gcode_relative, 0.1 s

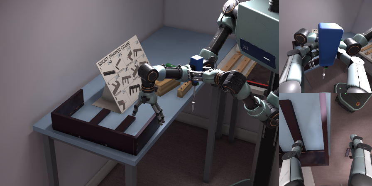R 599 -164 134, -1 -1 -100, -55 83 0, 126, tips 0 -73 146, 12 73 147, -12 73 147. L 461 -5 415, 5 -97 -23, -100 -5 1, 35, tips 0 29 146, 12 -23 144, -12 -23 144. Base. Camera 1466 1304 1270, -42 -75 -51, -87 49 0

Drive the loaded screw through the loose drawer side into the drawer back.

T1 G91 G1 X0.0 Y0.0 Z0.0 A0.0 B0.0 C0.0 S125.9
T2 G91 G1 X0.0 Y0.0 Z0.0 A0.0 B0.0 C0.0 S20.1
